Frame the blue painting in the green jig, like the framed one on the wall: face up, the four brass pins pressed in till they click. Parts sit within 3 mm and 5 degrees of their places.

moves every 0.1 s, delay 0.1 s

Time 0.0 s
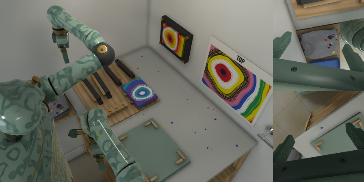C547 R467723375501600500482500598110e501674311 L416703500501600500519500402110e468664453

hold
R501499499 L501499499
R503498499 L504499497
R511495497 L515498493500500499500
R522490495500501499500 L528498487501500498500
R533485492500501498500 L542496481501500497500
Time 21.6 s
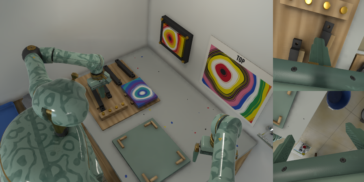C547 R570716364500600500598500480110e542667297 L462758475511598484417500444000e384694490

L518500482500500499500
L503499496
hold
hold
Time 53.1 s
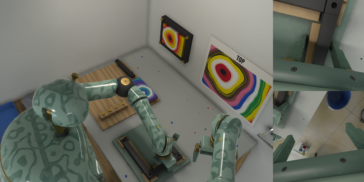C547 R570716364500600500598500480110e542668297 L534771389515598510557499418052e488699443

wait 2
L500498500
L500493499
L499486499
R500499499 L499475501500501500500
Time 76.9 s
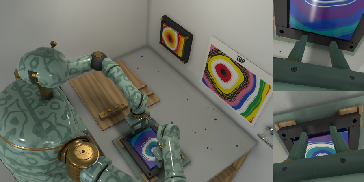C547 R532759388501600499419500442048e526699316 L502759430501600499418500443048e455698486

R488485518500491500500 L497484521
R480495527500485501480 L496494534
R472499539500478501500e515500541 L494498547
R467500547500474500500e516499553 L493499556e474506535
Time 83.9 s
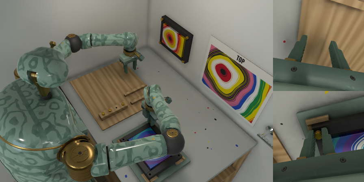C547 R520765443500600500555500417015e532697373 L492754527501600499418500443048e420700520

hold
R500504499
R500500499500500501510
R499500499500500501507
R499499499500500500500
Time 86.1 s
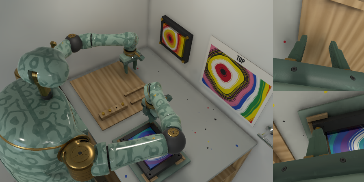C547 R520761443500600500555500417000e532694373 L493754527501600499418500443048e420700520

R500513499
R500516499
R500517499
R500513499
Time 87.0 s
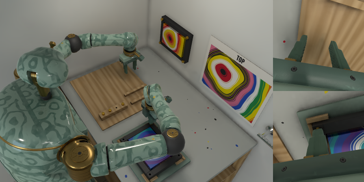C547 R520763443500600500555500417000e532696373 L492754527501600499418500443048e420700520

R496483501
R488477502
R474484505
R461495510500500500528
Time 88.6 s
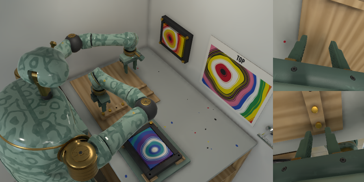C547 R458756460500600500555500417028e510697410 L493754527501600499418500443048e420700520

hold
R500499499
hold
R500503499
R500509500
R500516500
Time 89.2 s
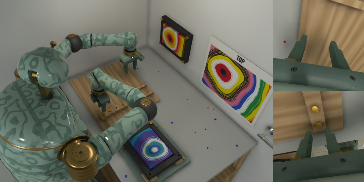C547 R458759460500600500555500417028e510698410 L493754527501600499418500443048e420700520

R500522499
R500522499
R500516499
R500508500
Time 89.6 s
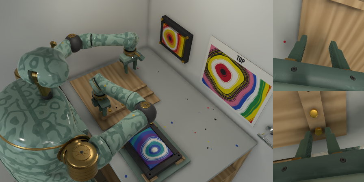C547 R458767460500600500555500417028e509703410 L493754527501600499418500443048e420700520

R500503500
hold
hold
R500499499500500500472
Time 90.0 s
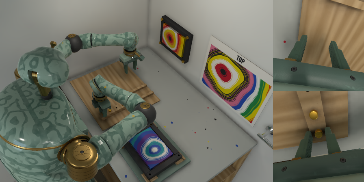C547 R458768460500600500555500417023e509704409 L493754527501600499418500443048e420700520

hold
hold
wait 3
R499494500
R499487500
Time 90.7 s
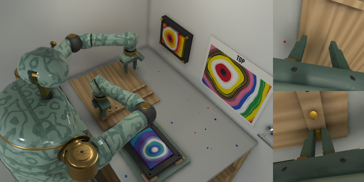C547 R458767460500600500555500417015e509703409 L493754527501600499418500443048e420700520

R500476500
R501468498
R505471492
R510482485
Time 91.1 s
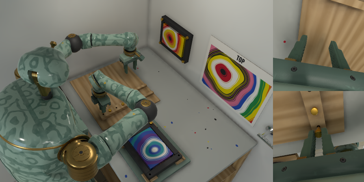C547 R458757459500600500555500417015e511696409 L493754527501600499418500443048e420700520

R519492474
R526498464
R531501455
R534502450
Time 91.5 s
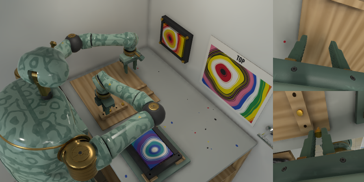C547 R467754447500600501555501417015e522694395 L493754527501600499418500443048e420700520

R535502450
R533501453
R528501460
R520501470
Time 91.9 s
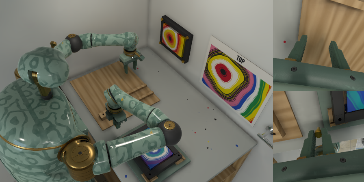C547 R481754427500600501555501417015e532694373 L493754527501600499418500443048e420700520

R512500482
R506500491
hold
hold
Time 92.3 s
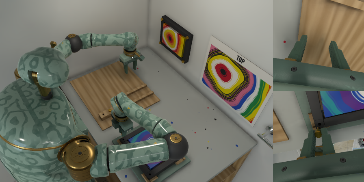C547 R486754420500600500555500417015e534693366 L493754527501600499418500443048e420700520

hold
R499504500
R499510499
R499513499
R499514499
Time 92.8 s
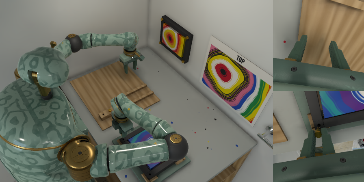C547 R486757420500600500555500417015e534695366 L493754527501600499418500443048e420700520

R499514500
R499513500
R499511499
R499509499
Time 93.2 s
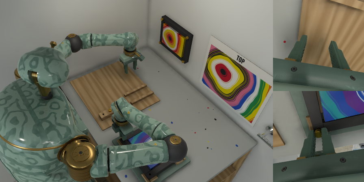C547 R486763420500600500555500417015e533698367 L493754527501600499418500443048e420700520

R499506499
hold
hold
R499502500
R499500500500500500510
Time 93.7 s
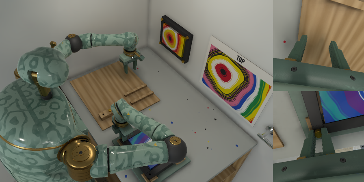C547 R486764420500600500555500417015e533699367 L493754527501600499418500443048e420700520

R499499500500500500507
hold
hold
hold
R500497499
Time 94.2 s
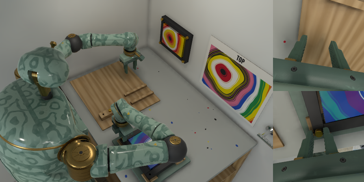C547 R485764420500600500555500417022e533699367 L493754527501600499418500443048e420700520

R500495499
R500493500
R500494500
R499496500
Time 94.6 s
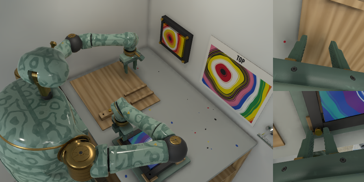C547 R486761420500600500555500417022e533697367 L493754527501600499418500443048e420700520

hold
hold
R500500499500500500478
hold
hold
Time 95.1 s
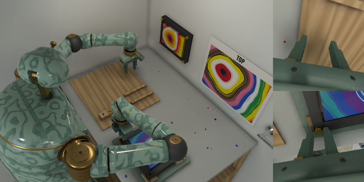C547 R486761420500600500555500417007e533697367 L493754527501600499418500443048e420700520

hold
hold
R500502500
R500506500
R499510499
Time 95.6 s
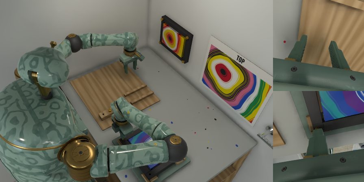C547 R486762420500600500555500417000e533697367 L493754527501600499418500443048e420700520

R499513499
R499515499
R499513499
hold
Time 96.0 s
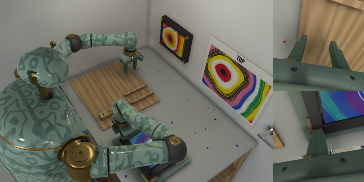C547 R486763420501600501555500417000e533699367 L492754527501600499418500443048e420700520

hold
hold
hold
R499504499
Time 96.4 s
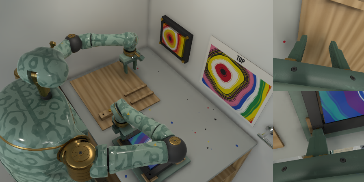C547 R486763420501600501555500417000e533699367 L492754527501600499418500443048e420700520

R498494500
R497484503
R495478510
R490485522
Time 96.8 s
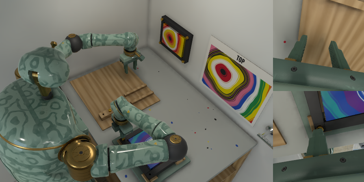C547 R485758422500600500555500417000e533696369 L493754527501600499418500443048e420700520

R484493536500500500528
R479498549
R475499557
R473499559
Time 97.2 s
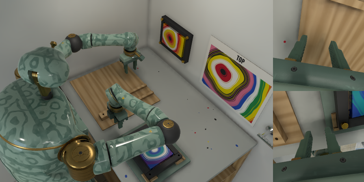C547 R477757441500600499555499417028e526695389 L493754527501600499418500443048e420700520

R474499558
R478499550
R483498539
R490499523
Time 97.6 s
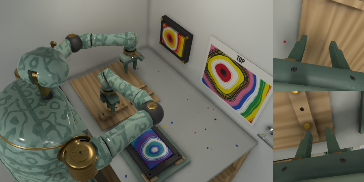C547 R468756462500600499555499417028e513695407 L493754527501600499418500443048e420700520

R495499512
hold
hold
R500500500
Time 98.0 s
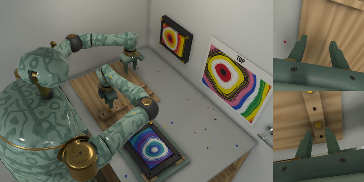C547 R466756465500600500555500417028e511695409 L493754527501600499418500443048e420700520

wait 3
R500503499
R500507499
R499514500
R499519500
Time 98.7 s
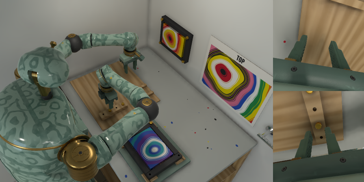C547 R466758465500600500555500417028e511697409 L493754527501600499418500443048e420700520

R499520499
R500516500
R500511499
R500507500
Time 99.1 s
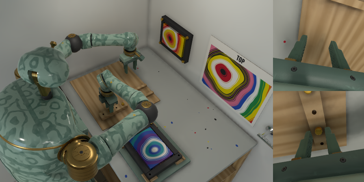C547 R466766465500600500555500417028e510702409 L493754527501600499418500443048e420700520

hold
hold
R499499499500500500472
hold
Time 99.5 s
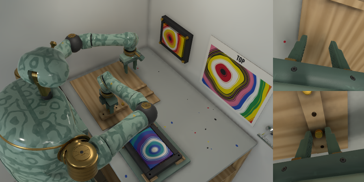C547 R466767466500600500555500417028e510702409 L493754527501600499418500443048e420700520

hold
hold
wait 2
R500493500
R500485500
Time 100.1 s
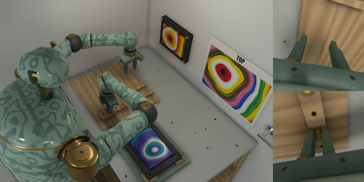C547 R466767465500600500555500417015e510702409 L493754527501600499418500443048e420700520

R500473498
R502466496
R507473488e511487490
R512486477
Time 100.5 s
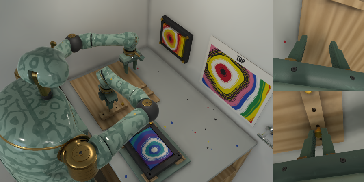C547 R467756464500600500555500417015e513695407 L493754527501600499418500443048e420700520

R520495463
R527499452
R532501443
R534502439
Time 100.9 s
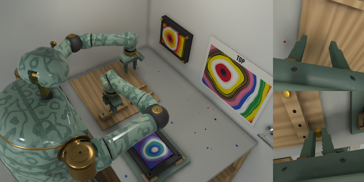C547 R476753448500600501555501417015e526694390 L493754527501600499418500443048e420700520

R534502439
R533501439
R533501439
R533501439
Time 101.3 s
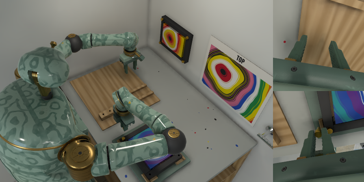C547 R492754419500600501555501417015e535693360 L493754527501600499418500443048e420700520

R534502438
R533502439
R533501440
R532501442
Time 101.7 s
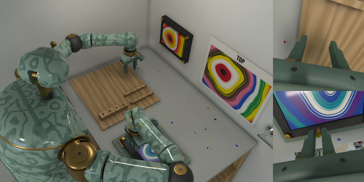C547 R504755397500600501555501417015e530692325 L493754527501600499418500443048e420700520

R527501450
R521501461
R513501476
R507500488
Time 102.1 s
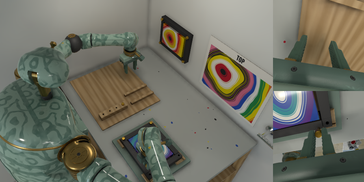C547 R515755377500600501555501417015e519692305 L493754527501600499418500443048e420700520

hold
hold
hold
hold
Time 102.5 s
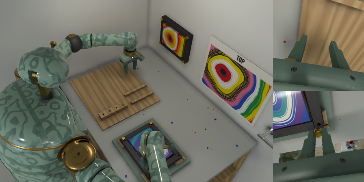C547 R516755376500600500555500417015e518693304 L493754527501600499418500443048e420700520

R501503499
R501507499
R501510500
R500511500
R500513500
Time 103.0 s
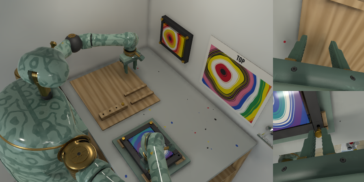C547 R516759376500600500555500417015e518694304 L493754527501600499418500443048e420700520

R500513500
R499511500
R499507500
R500504499
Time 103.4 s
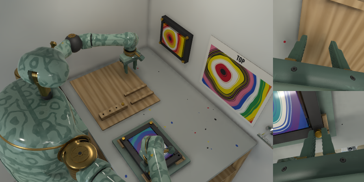C547 R516763376500600500555500417015e519695305 L493754527501600499418500443048e420700520

R500504499
hold
hold
R500502499
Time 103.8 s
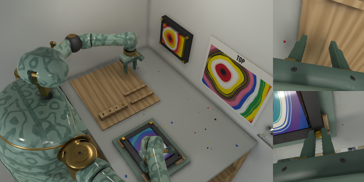C547 R516763376500600500555500417015e519695305 L492754527501600499418500443048e420700520

R500500499500500500510
R500500499500500500507
hold
hold
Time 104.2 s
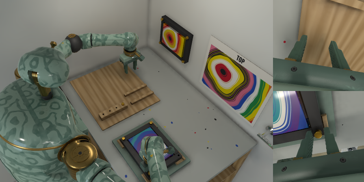C547 R516764376500600500555500417022e518695304 L493754527501600499418500443048e420700520

R500498500
R500496500
R500494500
R499492500
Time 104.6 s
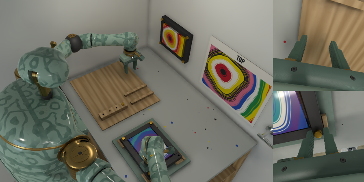C547 R516763376500600500555500417022e518694304 L493754527501600499418500443048e420700520

R499493500
R500496500
hold
hold
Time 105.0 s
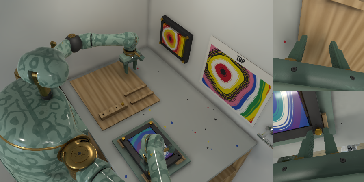C547 R516760376500600500555500417022e518694304 L493754527501600499418500443048e420700520

R499499499500500500478
hold
hold
hold
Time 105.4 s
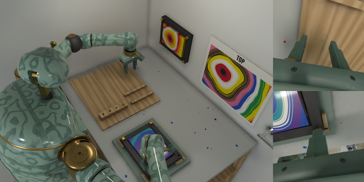C547 R516760376500600500555500417000e518694304 L493754527501600499418500443048e420700520

R500500500
R500503500
R499506500
R499510500
R500512500
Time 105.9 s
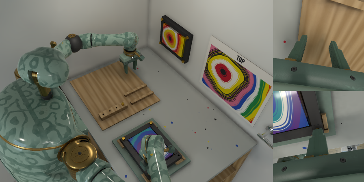C547 R516761376500600500555500417000e518694304 L493754527501600499418500443048e420700520

R500515500
R500514500
R500511500
R500511500500500501500
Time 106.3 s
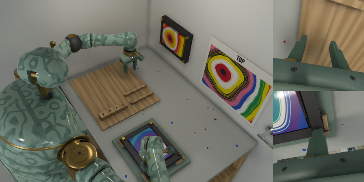C547 R516763376501600500555500417000e518695305 L492754527501600499418500443048e420700520

hold
hold
R500502500
R500492501
